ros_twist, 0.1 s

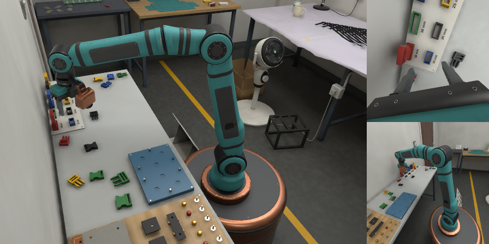R 559 -494 938, 3 -8 -100, -99 -10 -2, 68. Base. Camera 1007 482 1632, -61 -51 -60, -66 75 4

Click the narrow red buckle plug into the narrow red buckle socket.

twist: {linear: {x: 0.146, y: 0.127, z: -0.076}, angular: {x: -0.74, y: -0.35, z: 1.28}}
gripper: {position: 0.068}
cmd_vel: {linear: {x: 0.000, y: 0.000}, angular: {z: 0.00}}
